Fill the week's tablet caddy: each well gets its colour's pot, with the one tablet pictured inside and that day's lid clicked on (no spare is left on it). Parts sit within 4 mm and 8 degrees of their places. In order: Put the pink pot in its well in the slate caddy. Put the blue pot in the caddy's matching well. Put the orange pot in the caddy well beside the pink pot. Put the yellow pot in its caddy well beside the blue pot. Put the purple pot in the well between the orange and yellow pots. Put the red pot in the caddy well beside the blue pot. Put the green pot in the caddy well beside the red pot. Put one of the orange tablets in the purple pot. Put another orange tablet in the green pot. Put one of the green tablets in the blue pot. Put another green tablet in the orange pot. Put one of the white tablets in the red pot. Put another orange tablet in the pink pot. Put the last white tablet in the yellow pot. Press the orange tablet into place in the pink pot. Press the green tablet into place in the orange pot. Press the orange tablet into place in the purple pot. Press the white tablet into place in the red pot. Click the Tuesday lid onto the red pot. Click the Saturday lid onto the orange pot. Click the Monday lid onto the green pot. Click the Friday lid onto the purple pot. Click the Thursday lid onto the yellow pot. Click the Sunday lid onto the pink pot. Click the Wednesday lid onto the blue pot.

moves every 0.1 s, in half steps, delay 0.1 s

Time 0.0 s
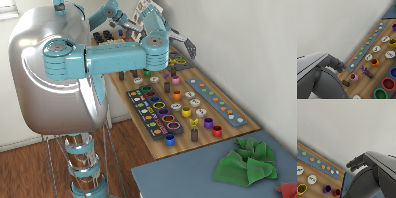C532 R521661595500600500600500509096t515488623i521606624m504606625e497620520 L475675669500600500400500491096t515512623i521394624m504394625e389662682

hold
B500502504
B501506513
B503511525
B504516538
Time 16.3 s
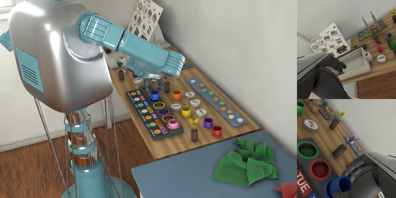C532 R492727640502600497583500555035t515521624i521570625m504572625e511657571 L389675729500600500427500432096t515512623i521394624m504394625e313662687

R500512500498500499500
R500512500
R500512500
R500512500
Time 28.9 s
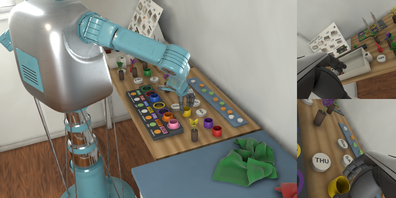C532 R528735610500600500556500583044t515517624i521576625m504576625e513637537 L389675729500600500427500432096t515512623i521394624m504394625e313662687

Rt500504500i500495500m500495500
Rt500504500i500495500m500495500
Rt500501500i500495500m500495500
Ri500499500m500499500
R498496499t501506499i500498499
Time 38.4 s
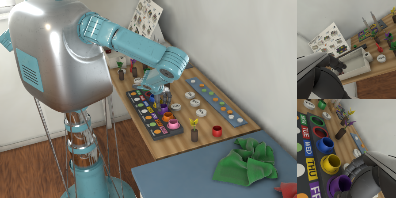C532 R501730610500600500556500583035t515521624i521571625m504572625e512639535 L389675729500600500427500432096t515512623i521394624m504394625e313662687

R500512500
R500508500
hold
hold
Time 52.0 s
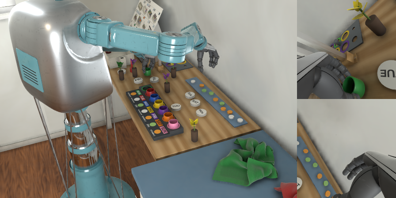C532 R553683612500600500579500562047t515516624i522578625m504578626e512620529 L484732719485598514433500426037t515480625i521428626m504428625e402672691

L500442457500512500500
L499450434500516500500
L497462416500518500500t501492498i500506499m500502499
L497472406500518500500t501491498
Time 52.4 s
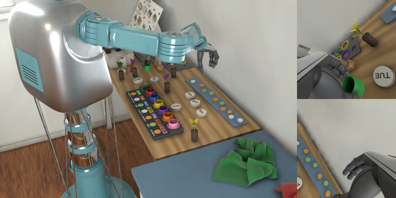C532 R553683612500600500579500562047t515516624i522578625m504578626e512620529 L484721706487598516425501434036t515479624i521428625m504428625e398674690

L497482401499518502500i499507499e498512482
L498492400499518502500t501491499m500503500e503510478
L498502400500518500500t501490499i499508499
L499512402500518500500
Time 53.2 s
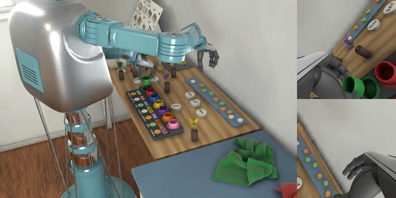C532 R553683612500600500579500562047t515516624i522578625m504578626e512620529 L483725669490598519411500455035t515479625i521428626m504429625e398680679

L501512491
hold
hold
L499500502
L498502503495500497500
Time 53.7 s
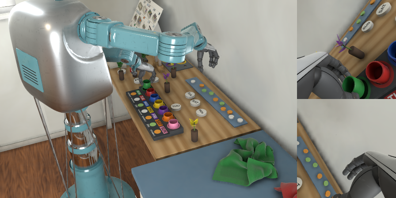C532 R553683612500600500579500562047t515516624i522578625m504578626e512620529 L483727668491598519410500456035t515479625i521428626m504429625e398680678

L496506502487500494500
L496508502487500494500
L498510503
L500512500
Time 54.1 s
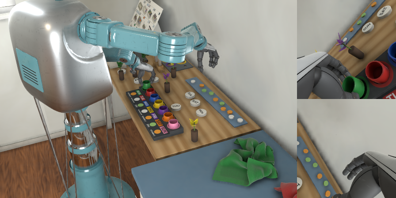C532 R553683612500600500579500562047t515516624i522578625m504578626e512620529 L482728668494599512410500456035t515479625i521428626m504429625e395681679

L500512500
L498512499
L497512501
L499512502500500500500
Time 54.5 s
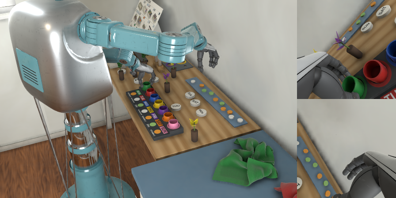C532 R553683612500600500579500562047t515516624i522578625m504578626e512620529 L482730668495599512410500456035t516479625i521428626m504429625e395682678

L499510504
L498498503
L500492500
hold
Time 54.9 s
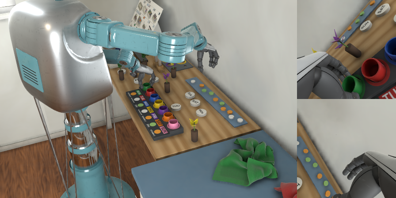C532 R553683612500600500579500562047t515516624i522578625m504578626e512620529 L482731668495599512410500456035t516479625i521428626m504429625e394682678

hold
hold
hold
L499484502
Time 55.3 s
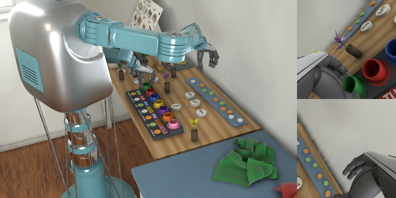C532 R553683612500600500579500562047t515516624i522578625m504578626e512620529 L482730668495599512410500456035t516479625i521428626m504429625e394682678

L499472502
L500478500
hold
hold
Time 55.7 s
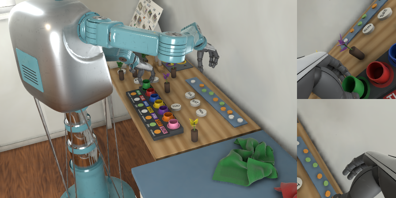C532 R553683612500600500579500562047t515516624i522578625m504578626e512620529 L482726668495599512410500456035t515479625i521428626m504429625e395681679

hold
L501502503494500498500
L499504504485500494500
L497508505483500493500
L498510503489500495500
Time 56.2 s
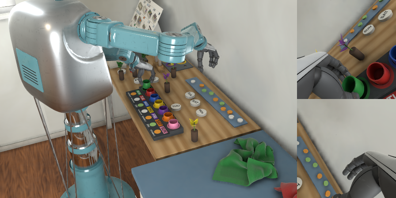C532 R553683612500600500579500562047t515516624i522578625m504578626e512620529 L482727668498600504410500456035t515479625i521428626m504429625e392682681

L500512500497500498500
L500512500
L498512499
L500512500
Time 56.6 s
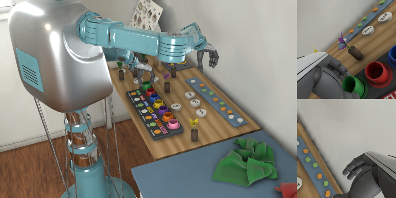C532 R553683612500600500579500562047t515516624i522578625m504578626e512620529 L482729668499600502410500456035t515479625i521428626m504429625e391682680

L500512500
L500508500
hold
L500500500
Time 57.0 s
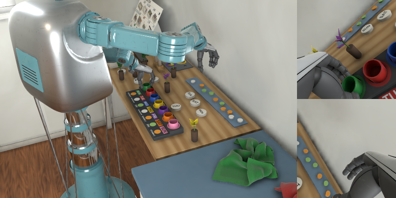C532 R553683612500600500579500562047t515516624i522578625m504578626e512620529 L482732668499600502410500456035t515479625i521428626m504429625e391683680

hold
Lt500491498i500507498m500502499
L500500500t500496500i500503500m500501500
L500502500t500501500i500499500m500499500
hold
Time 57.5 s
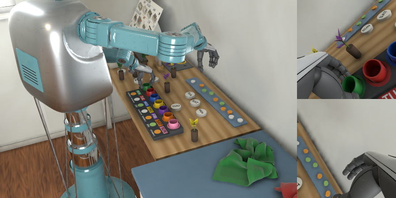C532 R553683612500600500579500562047t515516624i522578625m504578626e512620529 L482732668499600503410500456037t515480625i521427626m504429625e391683680

Lt500502500i500498500m500498500
Lt500502500i500498500m500497500
Lt501504500i500495500m500495500
Lt500504500m500495500
Lt500502500
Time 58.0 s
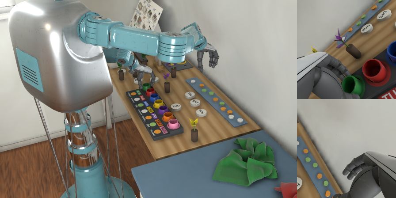C532 R553683612500600500579500562047t515516624i522578625m504578626e512620529 L482732668499600502410500456044t515483625i521424626m504424625e391683680

hold
hold
hold
Li500501500
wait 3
Ri499501500
Rt500495501i498506501m500492496
Rt500485501i497516501m501475482
Rt500477500i495522500m502470466
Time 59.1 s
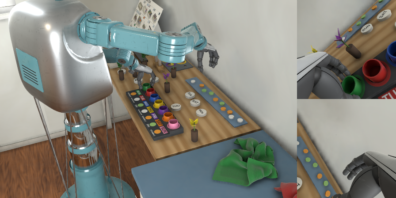C532 R553683612500600500579500562049t515513625i520581626m504573623e512620529 L482732668499600502410500456047t515484625i521422626m504422626e391683680

Rt500477498i495521497m502475456
Ri497513497m502488470
Rm501497483
Rm500500493
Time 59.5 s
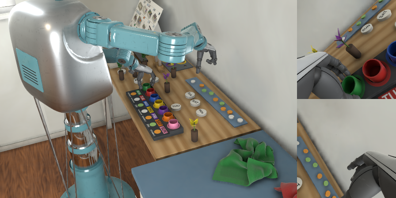C532 R553683612500600500579500562070t515489623i515605624m506543579e512620529 L482732668499600502410500456047t515484625i521422626m504422626e391683680

hold
Rt500505501i499493502 L500498500
R520508499500504500500t500511501i499488502 L499478502
R544518499500508500500t501515501i500484499 L498450503500498500500
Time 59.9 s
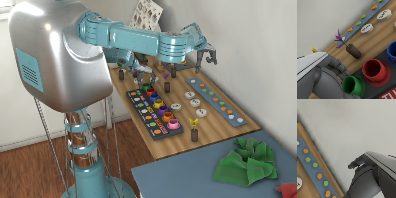C532 R553683612500600500579500561067t515491624i515602625m506544574e512620529 L482731668498600502410500456047t515484625i521422626m504422626e391683680

R559542499500512500500t500513497i500488496 L492424512500494500500e503490521
R563564500500516500500t500511491i500490489 L483408525500492500500
R557584498500518500500t500513483i501489484 L471408543500490500500
R546594497501518498500i501489486 L460418555500490500500
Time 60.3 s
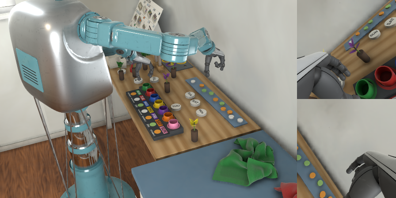C532 R566693612499600500585501553041t515508619i515584618m506544574e516625537 L479714672499600502412500452047t515484625i521422626m504422626e390680686

R533600498501518498500t501510490i502490492 L451428566500492500500
R523604499499518497500t500504496i500497498 L445436574500492500500
R514606500498518499500t500504498i500497500 L443448580499490502500e457482553
R509604501500516500500i500499500 L442456582499490502500
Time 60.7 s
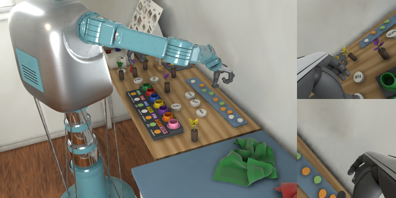C532 R572715611500600500591500542025t516518607i516574607m506544574e517635546 L469699687499600502416501446047t515484625i521422626m504422626e382678696

R504590501501514498500i500497499m500500499e498546545 L438460584500490500500
R503572499501512498500t500502500i500499500m500500501 L437466585500490500500
R502542501501508498500t500501500i500498500m500499500 L437470585500490500500
R500518500t501499501i500500501m500500501 L437474585500490500500
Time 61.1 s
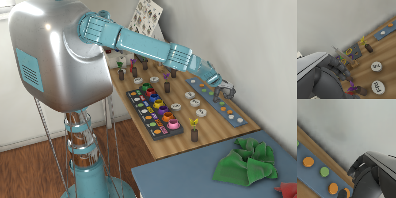C532 R574733611499600500595501533022t516521606i517572607m506544574e517643554 L455691705499600502420501440047t515484625i521422626m504422626e369673705

Rt501501500 L436478587500490500500
L435482589499490502500
L435484589497490501500
L435486589500490500500
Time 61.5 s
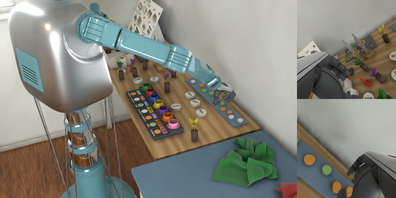C532 R574734612500600501595500532021t517522606i517572608m506544575e517643554 L442687723499600501424500435047t515484625i521422626m504422626e355667711

L435488589500490500500
L435488589500492500500
L436492590500492500500
L435494589500490500500
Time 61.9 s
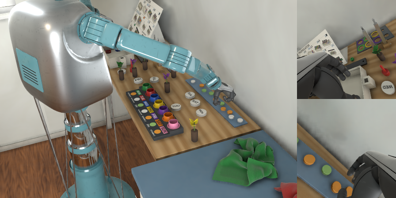C532 R574734612500600501595500532021t517522606i517572608m506544575e516643554 L428684743500600500429500430047t515484625i521422626m504422626e341659713

L443496577500490500500
L456496562500492500500
L474498538
L490500515
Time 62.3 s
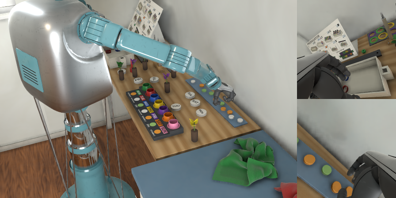C532 R574734612500600501595500532021t517522606i517572608m506544575e516643554 L417683758500600500433500426047t515484625i521422626m504422626e335654714

hold
hold
R500518500
R499534502
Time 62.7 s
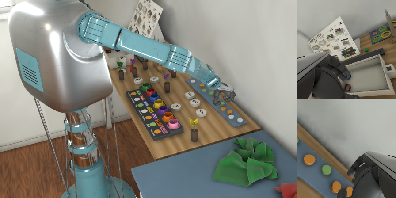C532 R574734612500600501595500532021t517522606i517572608m506544575e516644555 L416683759500600500433500426047t515484625i521422626m504422626e335654714

R499538502
R500532500
R500520500
hold
